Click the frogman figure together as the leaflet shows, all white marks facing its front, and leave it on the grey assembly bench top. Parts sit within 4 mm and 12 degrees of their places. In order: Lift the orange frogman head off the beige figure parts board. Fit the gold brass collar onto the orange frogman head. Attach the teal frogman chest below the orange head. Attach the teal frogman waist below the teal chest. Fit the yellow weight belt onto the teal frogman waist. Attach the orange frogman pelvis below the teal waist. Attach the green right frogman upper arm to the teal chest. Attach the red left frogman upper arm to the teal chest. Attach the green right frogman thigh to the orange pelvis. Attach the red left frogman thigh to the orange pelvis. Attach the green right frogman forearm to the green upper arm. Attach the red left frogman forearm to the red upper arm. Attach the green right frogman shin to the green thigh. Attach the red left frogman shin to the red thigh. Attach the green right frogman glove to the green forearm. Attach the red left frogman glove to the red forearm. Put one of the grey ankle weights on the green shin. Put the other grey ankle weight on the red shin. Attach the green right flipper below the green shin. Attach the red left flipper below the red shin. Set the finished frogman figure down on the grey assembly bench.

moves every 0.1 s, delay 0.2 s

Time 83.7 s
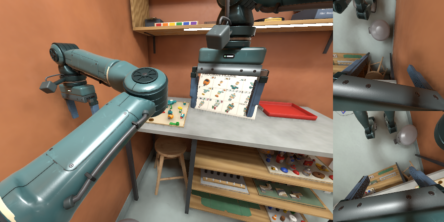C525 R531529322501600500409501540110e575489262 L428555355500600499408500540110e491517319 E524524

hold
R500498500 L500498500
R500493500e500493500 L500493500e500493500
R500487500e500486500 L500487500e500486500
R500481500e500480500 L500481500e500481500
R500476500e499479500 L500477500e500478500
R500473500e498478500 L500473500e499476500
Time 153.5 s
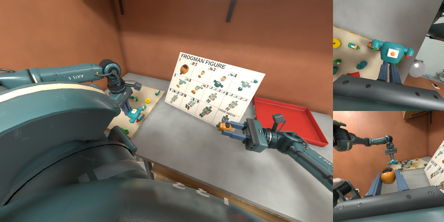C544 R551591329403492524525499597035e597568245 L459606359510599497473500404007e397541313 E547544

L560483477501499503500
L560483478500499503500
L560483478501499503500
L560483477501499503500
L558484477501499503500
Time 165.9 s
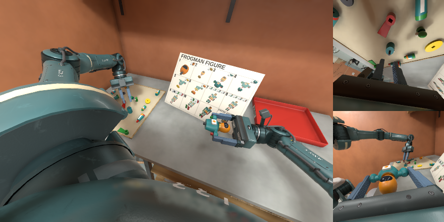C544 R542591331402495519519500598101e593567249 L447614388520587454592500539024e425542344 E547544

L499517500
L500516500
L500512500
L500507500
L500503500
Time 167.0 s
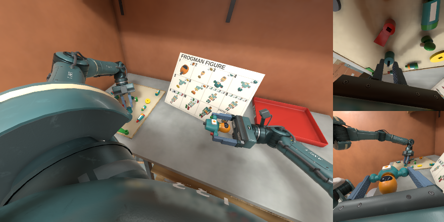C544 R542591331402495519519500598101e593567249 L447623388520587454592500539024e428545345 E547544

hold
hold
hold
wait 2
L500495500
L500489499
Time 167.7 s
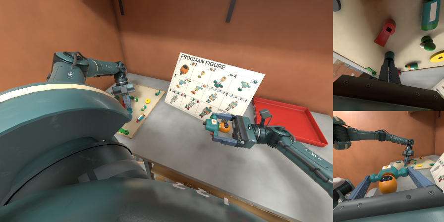C544 R542591331402495519519500598101e593567249 L447623388520587454592500539004e428545346 E547544

L503479497499501499500
L509471494499503496500
L521471484497506488500
L533476474495510481500
L544480467494513475500
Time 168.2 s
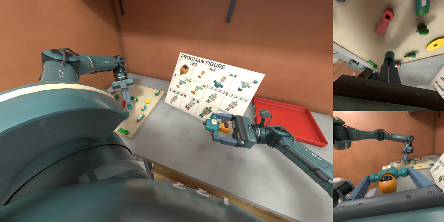C544 R542591331402495519519500598101e593567249 L450613386522585453593496536004e424542343 E547544

L549482463495514472500
L551483462496512470500
L552482462497511468500
L551482462498510467500
L552482462500509467500
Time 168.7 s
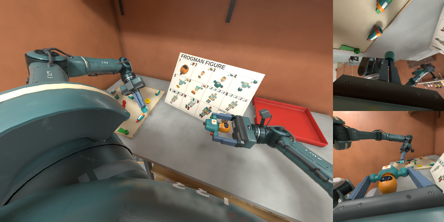C544 R542591331402495519519500598101e593567249 L474603368546565439587454517004e418541339 E547544

L551482463501506467500
L551482463502504467500
L550482464503503466500
L550482464503501467500
L547486468503499471500e513504511
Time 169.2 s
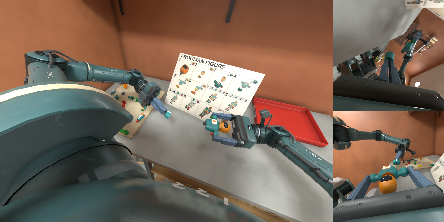C544 R542591331402495519519500598101e593567249 L502593348566532432547412505004e418541339 E547544

L544491473503498475500e519506513
L536498481503498483500e520506513
L526506489502499492500
L517507495
L510505498
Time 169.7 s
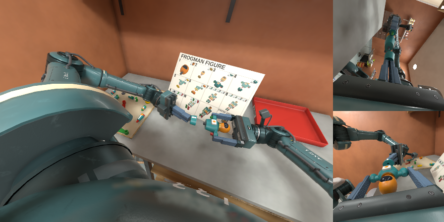C544 R542591330402495519519500598101e593567249 L524588334575505433506400500004e425544344 E547544

L504502499
hold
hold
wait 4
L501500501500501500500
L503500501501502500500
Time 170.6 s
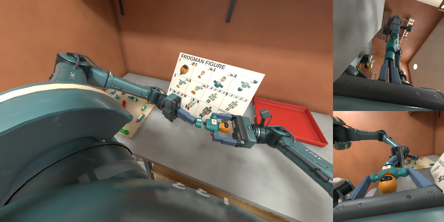C544 R542591331402495519519500598101e593567249 L527590333575504434505400499004e429545346 E547544

L504500500
L504500499
L504500499
L504500499
L505500499
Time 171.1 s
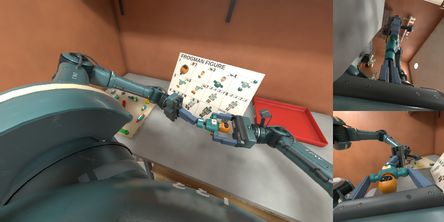C544 R542591331402495519519500598101e593567249 L529590333573505432505400498004e431546347 E547544

L505500499
L504500499
hold
L500500500
hold
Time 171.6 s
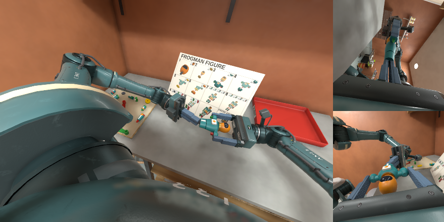C544 R542591331402495519519500598101e593567249 L531590333574505432505400498004e432546348 E547544

L500500500
R496499501 L504501499
R493499502 L509501497500499500500
R488498502 L512500496
R482497503501499501500 L514500494500498500500
R479497504 L515500493
R476496504 L516499493
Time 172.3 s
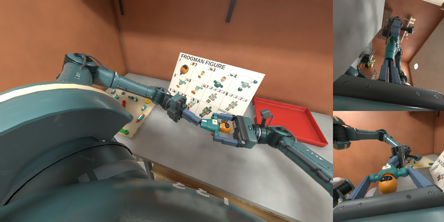C544 R543591331402496520520500598101e594567249 L532591333574505432505400498004e433546348 E547544

L516499493
R477496503
R481496502 L511498494
R485496501 L506498495500500500500
R490497500e497498504 L501498497
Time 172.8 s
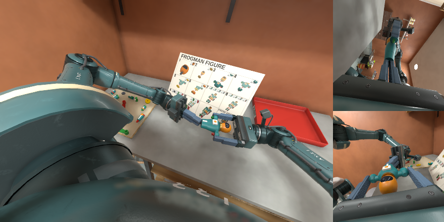C544 R543591331402496520520500598101e594567249 L533591333574505433505400498004e434547348 E547544

R495498499e498497503 L498498498500501500500
R498498499 L497499500
L497500500
L497500500
hold
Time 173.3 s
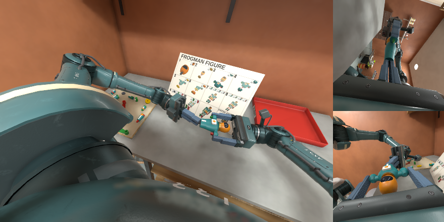C544 R542591331402495520520500598101e593567249 L531590333574505433505400498004e432546348 E547544

hold
R502500499
hold
L499500500500502500540
L499500500500502500540
L499500500500501500540
L499500500500500500534
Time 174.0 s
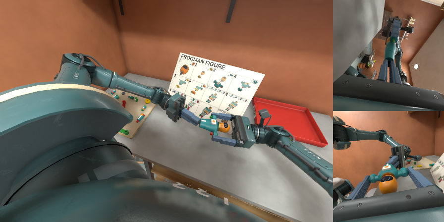C544 R542591331402495519519499598101e593567249 L531590333574505433505400498011e432546347 E547544

hold
L500500500
hold
hold
hold
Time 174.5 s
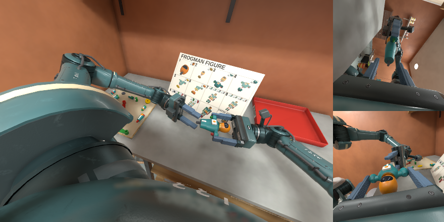C544 R542591331402495519519499598101e593567249 L531590333574505433505400498050e432546347 E547544

L497500501
L492500502
L483500506500500502500
L475502513501500506500
L468506526503500515500
L465512539504499525500
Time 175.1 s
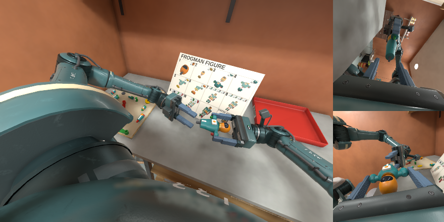C544 R542591331402495519519499598101e593567249 L526591335573507432508400498050e430546346 E547544

L464516549505497532500
L463518555506496535500
L462518558507493537500
L462518558509491537500
Re500500501 L462518558510489535500e513492508
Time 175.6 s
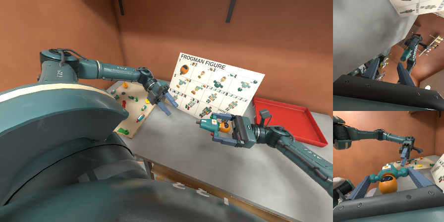C544 R542591331402495519519499598101e593567249 L506598359562548438556417492050e424542343 E547544

L461517560511487534500
L461516560513486533500
L460516560515485532500
L462516558516484529500
L465517553516484526500
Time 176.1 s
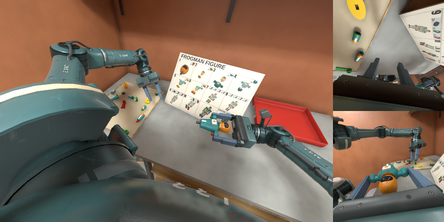C544 R542591331402495519519499598101e593566249 L487606386534585460592462499050e431539347 E547544

L475520538512489519500
L485522523508494511500
L494519511504497505500
L499512504502499502500
L501506501
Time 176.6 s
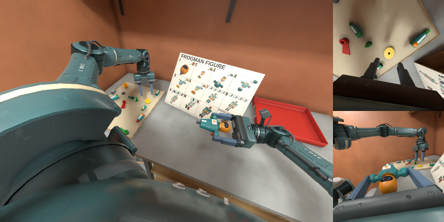C544 R542591331402495519519499598101e593566249 L471616409504599485599499517050e441539352 E547544

hold
hold
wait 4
L500503500
L500507500
L500512500500501500500
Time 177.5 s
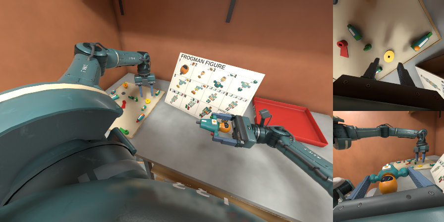C544 R542591331402495519519499598101e593566249 L471619410502599486598500518050e443540352 E547544

L501515500
L501517499
L501516500
L499511500
L500507500
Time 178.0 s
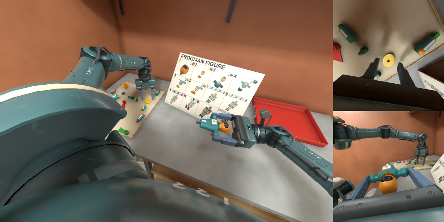C544 R542591331402495519519499598101e593566249 L471626410502599486599500517050e445543353 E547544

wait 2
L500500500
hold
L500500500501500500460
L500500500501500500460
L499500500500500500460
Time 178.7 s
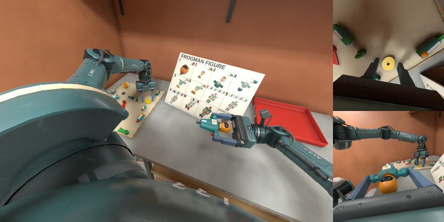C544 R542591331402495519519499598101e593566249 L471629410502599486599500517050e446545353 E547544

L500500500499500500460
hold
hold
hold
hold
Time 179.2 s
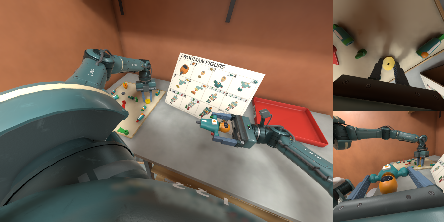C544 R542591331402495519519499598101e593566249 L471629410502599486599500517031e446545353 E547544

L500496500e499494499
L500489499
L502479497500501498500
L505471491499502495500
L513470478497503488500
L523474464494505481500
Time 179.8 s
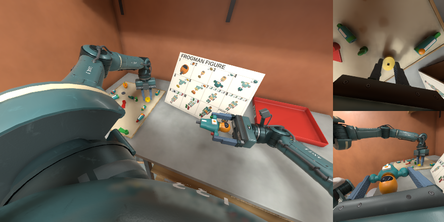C544 R542591331402495519519499598101e593566249 L471624410503599487599499517031e444542352 E547544

L530478454493507475500
L534480449493508471500
L535480446494508469500
L535479446495507469500
L535478447496507469500
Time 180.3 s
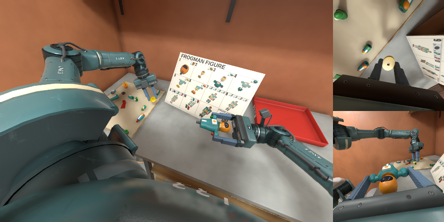C544 R542591331402495519519499598101e593566249 L484611391536591477593465508031e425539344 E547544

L535477447497506468500
L534477447498504467500
L532477447499503468500
Re499500500 L531477449500502468500e488505487
L532477450501501468500e494504494
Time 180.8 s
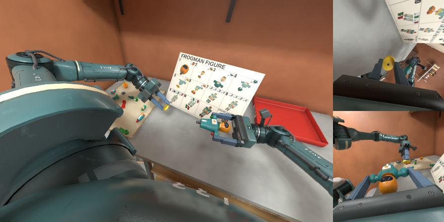C544 R542591331402495519519499598101e593566249 L503599363575557466561420501031e411540333 E547544

L531479455501500471500e502500503
L527487462501499477500e511499512
L525497474500499485500e517499517
L522505485500499493500
L515506494
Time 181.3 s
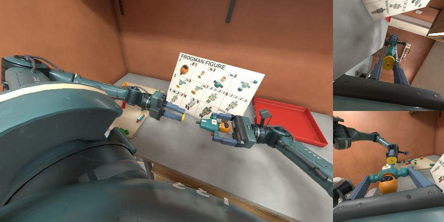C544 R542591331402495519519499598101e593567249 L517589340592516465516401499031e410541331 E547544

L508505497500500499500
L503502499
L501501500
hold
hold
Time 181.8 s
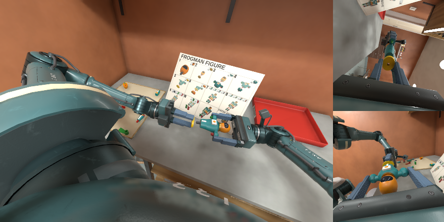C544 R542591331402495519519499598101e593567249 L526590334594505466505400499031e417542338 E547544

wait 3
L502499500502499500500
L504499499
L505499499
L504500499501500500500
L504501499
L505500499
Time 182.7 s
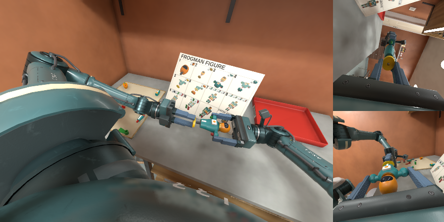C544 R542591331402495519519499598101e593567249 L527590334594506467505400497031e417542338 E547544

L506500499
L507501499
L507501498
L507501498
L504500499
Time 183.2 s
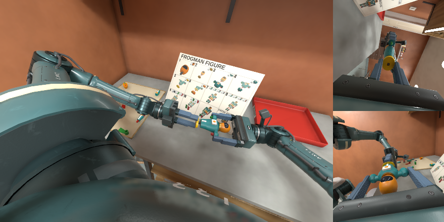C544 R542591331402495519519499598101e593567249 L530590333594506467505400496031e420542340 E547544

hold
L500500500
hold
L500500500500500500515
hold
hold
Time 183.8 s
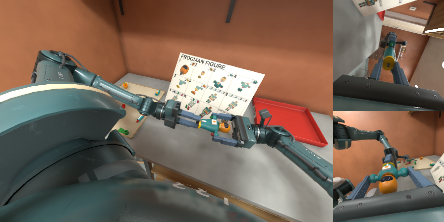C544 R542591331402495519519499598101e593567249 L532590333594506467505400496031e421542341 E547544

hold
hold
L497500500
L492500502
L484499505502499501500
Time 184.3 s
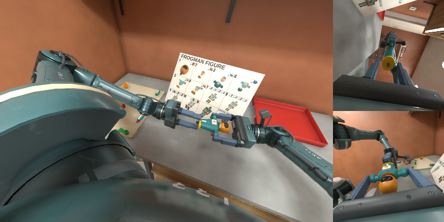C544 R542591331402495519519499598101e593567249 L532590333594506467505400496046e421542341 E547544

L476500511506499501500
L470503521515497503500
L468506531525496505500
L467508539533496507500
L466510544537497509500
